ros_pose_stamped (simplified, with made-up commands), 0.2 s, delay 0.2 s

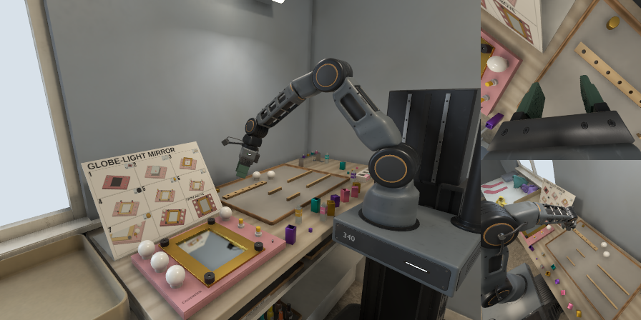R 227 -500 141, 32 -17 -93, -57 -82 -5, 62. Base. Camera 818 289 450, -58 -77 -25, -80 61 -3
pose: {position: {x: 0.2267, y: -0.4995, z: 0.1406}, orientation: {x: 0.937, y: -0.298, z: 0.183, w: 0.032}}
gripper: {position: 0.0620}
base: {forward: 0.0000, left: 0.0000, turn_left: 0.000}

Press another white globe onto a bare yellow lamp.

pose: {position: {x: 0.1613, y: -0.5454, z: 0.1401}, orientation: {x: 0.883, y: -0.440, z: 0.152, w: 0.051}}
base: {forward: 0.0001, left: 0.0000, turn_left: -0.001}
